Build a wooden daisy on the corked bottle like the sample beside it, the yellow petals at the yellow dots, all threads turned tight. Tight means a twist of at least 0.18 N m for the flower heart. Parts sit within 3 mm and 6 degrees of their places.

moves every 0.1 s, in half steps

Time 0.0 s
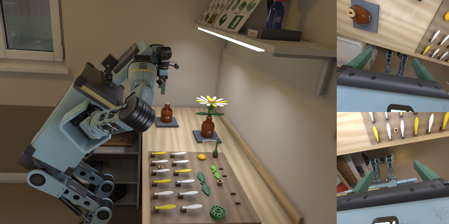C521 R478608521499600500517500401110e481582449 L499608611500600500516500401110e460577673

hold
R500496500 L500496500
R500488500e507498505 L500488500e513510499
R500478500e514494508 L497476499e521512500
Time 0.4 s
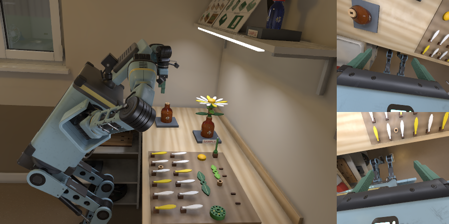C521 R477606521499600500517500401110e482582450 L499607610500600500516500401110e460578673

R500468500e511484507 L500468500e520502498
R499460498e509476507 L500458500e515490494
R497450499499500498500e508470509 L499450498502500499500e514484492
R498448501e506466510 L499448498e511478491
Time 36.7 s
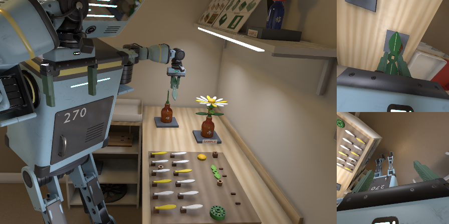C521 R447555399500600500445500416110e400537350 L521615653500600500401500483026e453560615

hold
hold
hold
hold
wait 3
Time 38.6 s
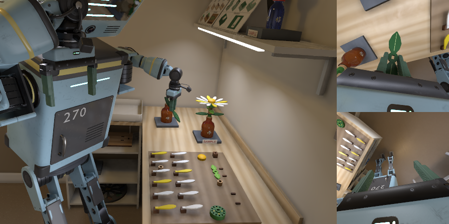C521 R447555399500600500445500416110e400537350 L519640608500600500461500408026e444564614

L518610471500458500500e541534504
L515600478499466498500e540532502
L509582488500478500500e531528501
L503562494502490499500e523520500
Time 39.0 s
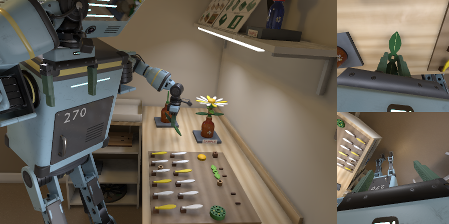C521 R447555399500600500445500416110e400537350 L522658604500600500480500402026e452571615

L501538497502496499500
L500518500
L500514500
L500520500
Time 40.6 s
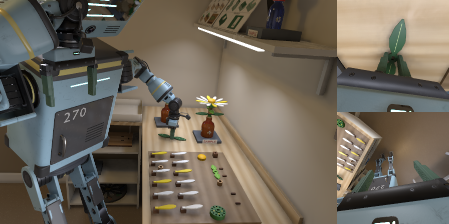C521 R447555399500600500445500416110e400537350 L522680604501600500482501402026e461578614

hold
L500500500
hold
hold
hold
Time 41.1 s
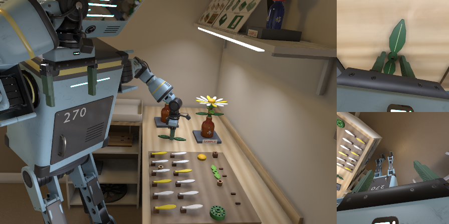C521 R447555399500600500445500416110e400537350 L522681603500600500482500402040e462578614

L500486500
L500474500
L498464501
L498462501
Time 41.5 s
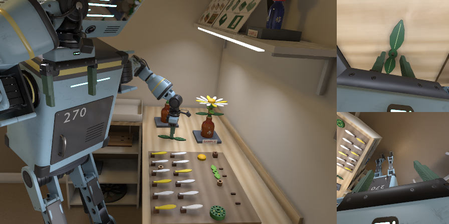C521 R447555399500600500445500416110e400537350 L522675604500600500482500402040e460576614

L498472501e482494501
L500486500
L500496500
hold
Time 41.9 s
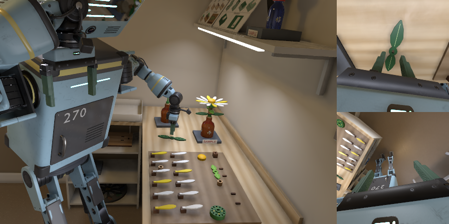C521 R447555399500600500445500416110e400537350 L522672604500600500482500402040e457575614

hold
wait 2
L502512499
L502524499
L500534500
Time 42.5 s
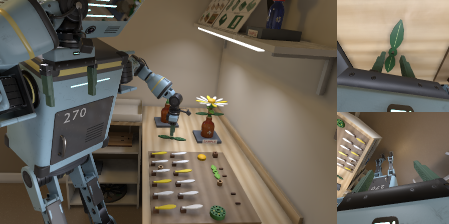C521 R447555399500600500445500416110e400537350 L522674604500600500482500402040e459575614

L500536500
L502528499
L500518500
hold
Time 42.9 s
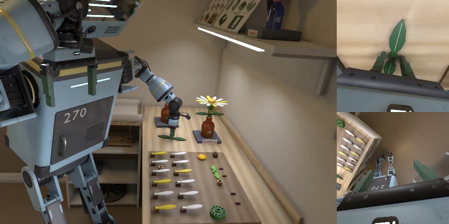C521 R447555399500600500445500416110e400537350 L522680604500600500482500402040e462577614

hold
hold
L500500500500500500475
hold
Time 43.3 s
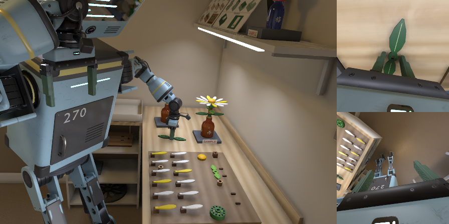C521 R447555399500600500445500416110e400537350 L522681604500600500482500402032e462577614

hold
hold
hold
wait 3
L500480500e485496502
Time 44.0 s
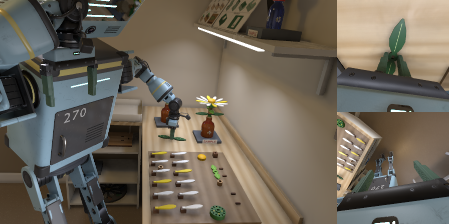C521 R447555399500600500445500416110e400537350 L522680603500600500482500402026e462577614

L498456501500502500500e474488504
L494424506500512500500e459472505
L489398513500522500500e452460505
L488382519500530500500e445454502
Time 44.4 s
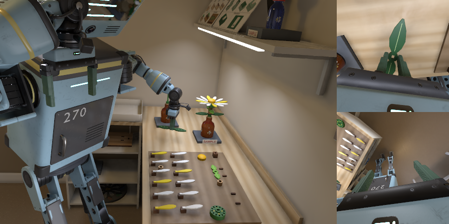C521 R447555399500600500445500416110e400537350 L521665605500600500474500403026e454572615

L485376522500536500500e446454499
L486376527501540502500e451456496
L487376533498542501500e458460495
L488382539498544501500e466464494
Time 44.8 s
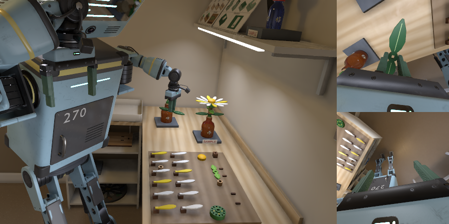C521 R447555399500600500445500416110e400538350 L518636612500600500445500417026e443563614

L491384547498548501500e474466495
L493388560500552500500e485470495
L497398574500556500500e498476497
L504418593498558501500e516484500
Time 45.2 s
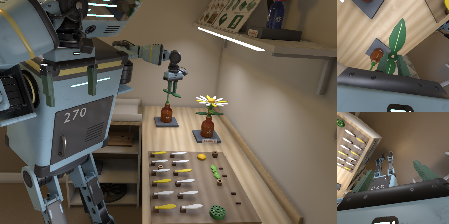C521 R447555399500600500445500416110e400537350 L516613625501600500417500444026e439556613

L510444608498560501500e534492506
L516482611500554500500e549504508
L520512604500544500500
L517532580503532501500
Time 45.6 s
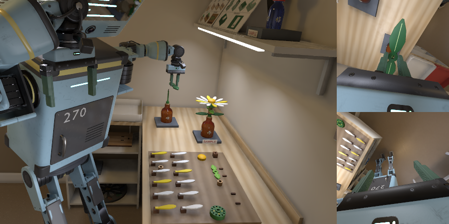C521 R447555399500600500445500416110e400538350 L520610647500600499403500477026e449556614

L513536553502520499500
L507528528502510499500
L502516511
L501508502
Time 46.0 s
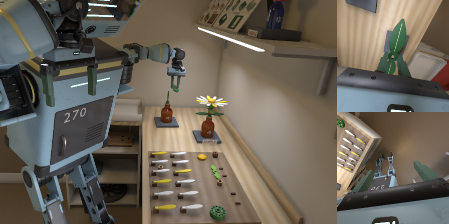C521 R447555399500600500445500416110e400537350 L521615653500600500401500484026e453559615

hold
hold
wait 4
L489504509
L476506519
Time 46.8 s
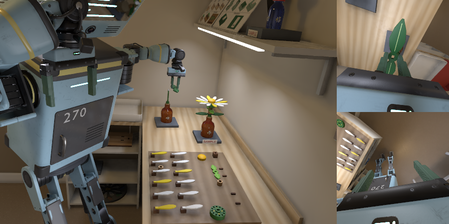C521 R447555399500600500445500416110e400537350 L521616653500600500401500484026e453559615

L463508528
L458512531
L465514527
L478516518
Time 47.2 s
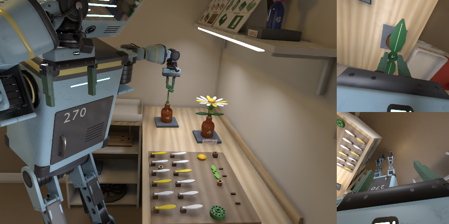C521 R447555399500600500445500416110e400537350 L513618659500600500401500483026e449560615

L491516508
L497514502
L500508500
hold
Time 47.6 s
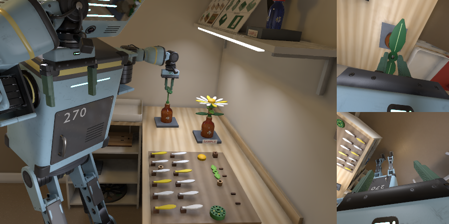C521 R447555399500600500445500416110e400537350 L512621660500600500401500484026e449561615

hold
L501504502
L501508502
L501510502
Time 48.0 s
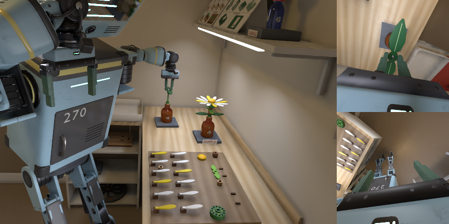C521 R447555399500600500445500416110e400537350 L512622661500600500401500484026e449562615

L500508500
hold
hold
hold
L500516500
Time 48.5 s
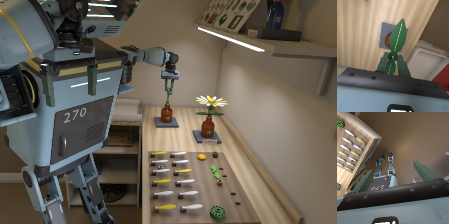C521 R447555399500600500445500416110e400537350 L512623661500600500401500484026e449562615

L500534500
L500550500
L500560500
L500558500
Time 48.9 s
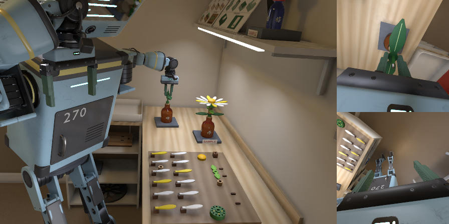C521 R447555399500600500445500416110e400537350 L512633661500600500401500483026e450566615

L500548500
L500534500
L500522500500500500510
L500508500500500500509
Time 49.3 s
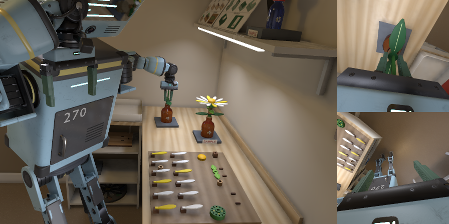C521 R447555399500600500445500416110e400537350 L512640661500600500401500484027e451570615

hold
hold
L498502501
hold
hold
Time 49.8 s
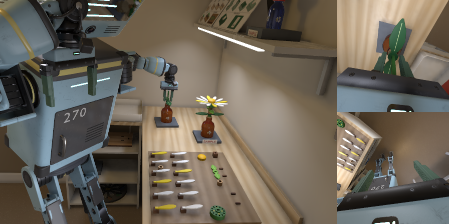C521 R447555399500600500445500416110e400537350 L512641661500600500401500484035e451570615

L500482500
L502458499
L505424493
L515400482
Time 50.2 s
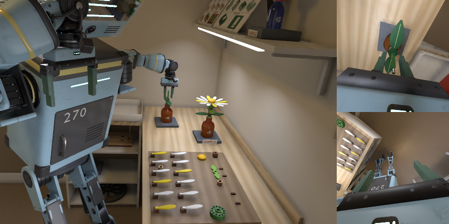C521 R447555399500600500445500416110e400537350 L512632660500600500401500483035e450566615

L535400456
L555422431
L564458411e516486500
L567486396e519498501
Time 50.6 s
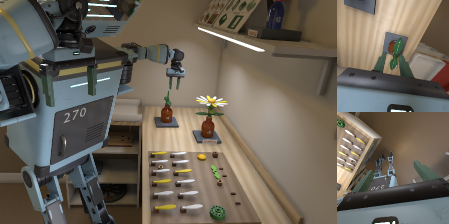C521 R447555399500600500445500416110e400537350 L522616647500600500401500484035e451559615

L556506386e514502501
L540518382
L526526378500500500500
L517530379
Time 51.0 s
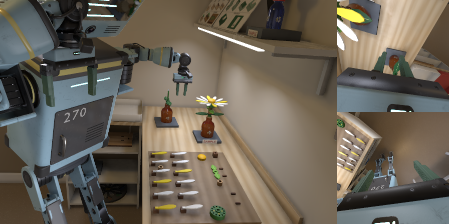C521 R447555399500600500445500416110e400537350 L531618621500600501401500484035e453559615

L507536378e510506501
L498540378e512510500
L493542381e516508500
L487544380e525506499
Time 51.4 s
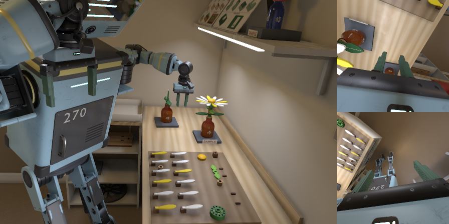C521 R447555399499600500445500416110e400538350 L531627595500600500401500484035e457560615

L482544383e532506500
L479546385e543506498
L476548384e553510495
L474550385e567510491
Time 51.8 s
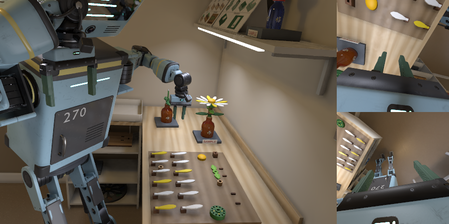C521 R447555399500600500445500416110e400537350 L526637570500600500401500484035e466561614

L473550386e579514484
L469550388e587516479
L467554389500500500500
L467550389
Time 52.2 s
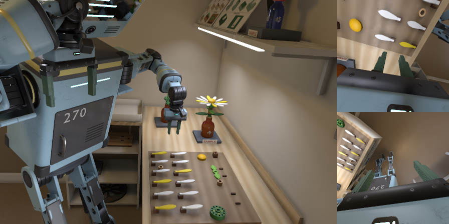C521 R447555399500600500445500416110e400537350 L519648546500600500401500484035e485565609

L464552391
L465552393
L464552396
L464550403499498498500
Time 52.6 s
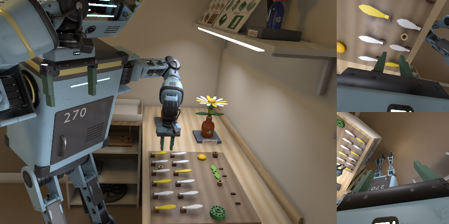C521 R447555399500600500445500416110e400537350 L512658525500600500401500484035e510572593

L473550430e573536418
L484548456
L495534480
L497518495
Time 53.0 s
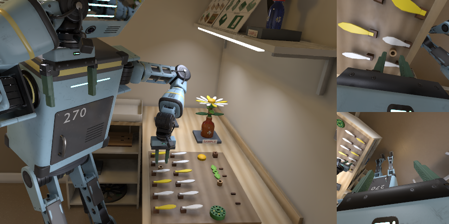C521 R447555399500600500445500416110e400537350 L507669511500600500401500483035e521579579

hold
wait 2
L500500500
hold
hold
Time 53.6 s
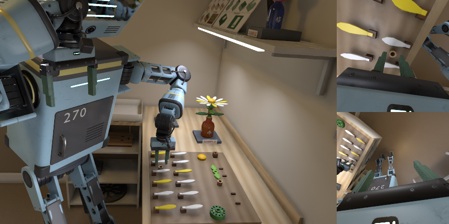C521 R447555399500600500445500416110e400537350 L507670512500600500401500483035e521579579

L499512503
L500524504
L500534504
L499538503
